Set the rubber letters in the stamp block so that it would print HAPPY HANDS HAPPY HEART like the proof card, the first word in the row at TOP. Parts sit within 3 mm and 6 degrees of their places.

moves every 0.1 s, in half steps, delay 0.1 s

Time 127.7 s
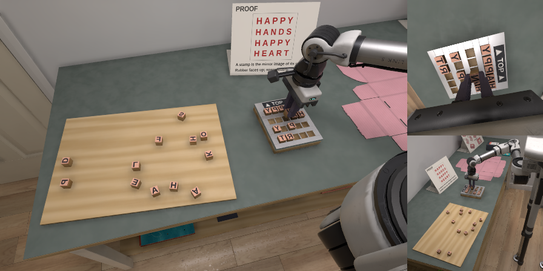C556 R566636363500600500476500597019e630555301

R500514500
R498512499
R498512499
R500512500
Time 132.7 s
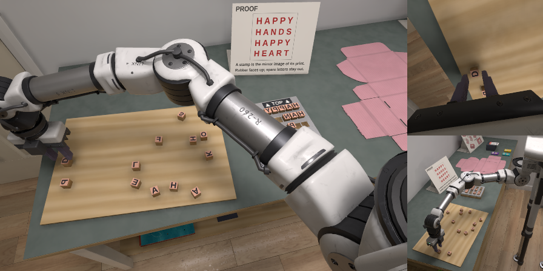C556 R403639324500600500600500506031e493566326

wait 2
R500508500
R499516497
R499522497
R499520497
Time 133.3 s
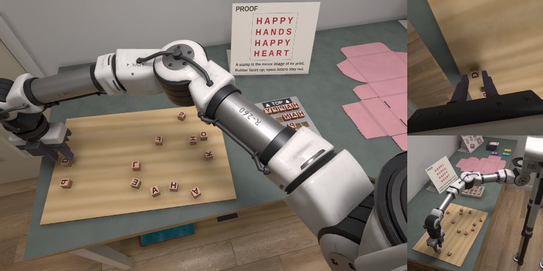C556 R403641324500600500600500506031e493567326

R500516500
R500512500
R500508500
R500506500
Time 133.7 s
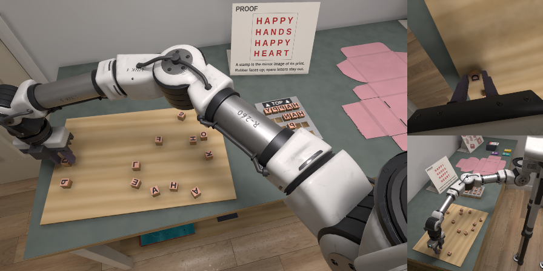C556 R403644324500600500600500506031e492569326

hold
R500502500500502500469
R500500500
hold
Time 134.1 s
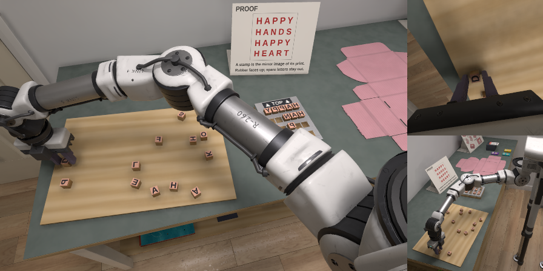C556 R403645324500600500600500505031e492570326

hold
hold
hold
hold
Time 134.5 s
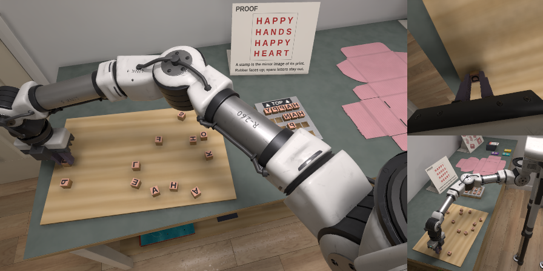C556 R403645324500600500600500505019e492570326

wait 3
R500482500
R506462501500498500500
R528444507500496500500
R557442512500492500500
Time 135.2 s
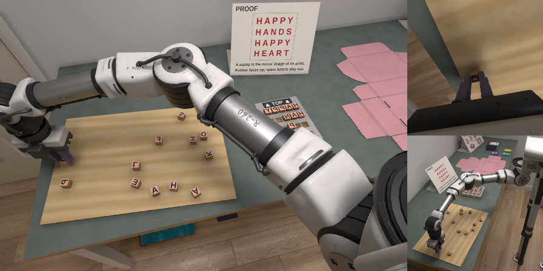C556 R403641324500600500600500505019e493567326

R590458520498482499500
R613480524498472499500
R625494528498462499500
R626500529498458499500
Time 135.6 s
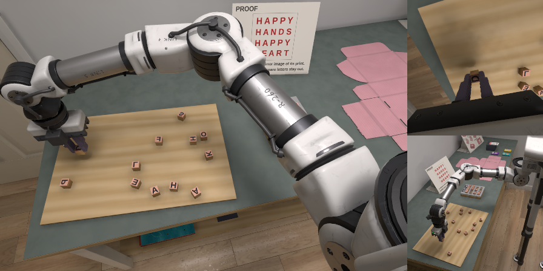C556 R420633328500600501598500517019e510560337

R627500528498456499500
R627500528498454499500
R627500528498454499500
R625502528500454500500
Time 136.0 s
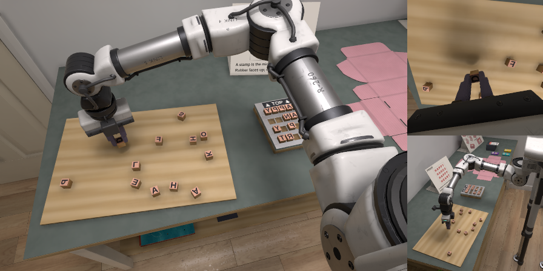C556 R446632334499600500588500547019e535556346

R625502528500454500500
R626500527498454499500e624498493
R626500527498456499500e625500484
R625500528500456500500e623500474
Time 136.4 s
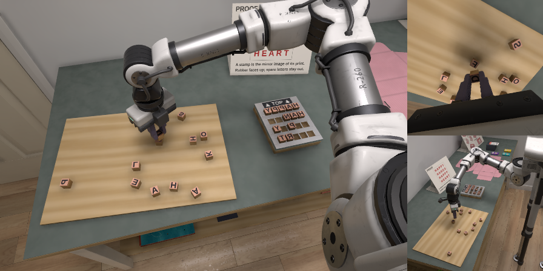C556 R472632340499600500568500573019e561555346

R626500529500454500500
R625500528501454498500
R625500528501456498500
R623500527500456500500
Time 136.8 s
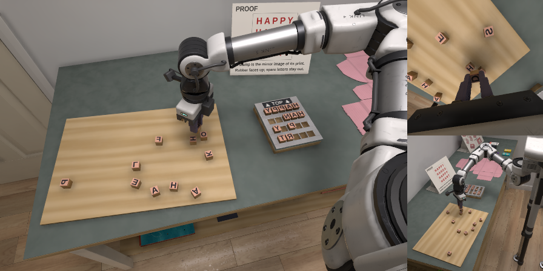C556 R498632347499600500541500591019e587554339

R625500528500454500500
R625500528500454500500
R625500528500456500500
R623500527500456500500
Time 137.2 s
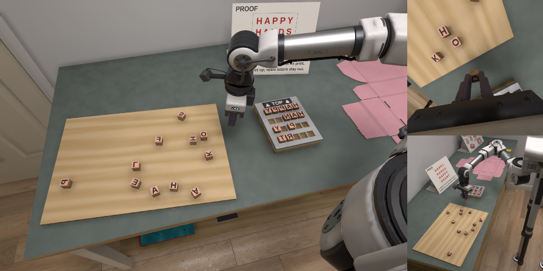C556 R524632353499600500510500599019e609554326

R620502528501460498500
R612504526501466498500
R594508522501478498500
R572512516500486500500
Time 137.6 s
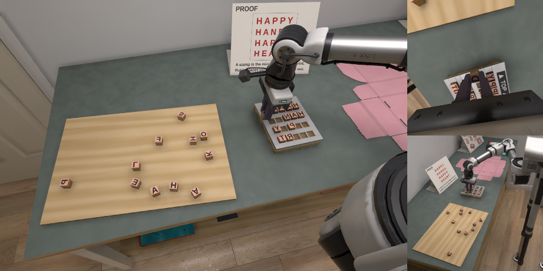C556 R549633359499600500482500598019e624554310

R542514511
R520512505
hold
R500502500
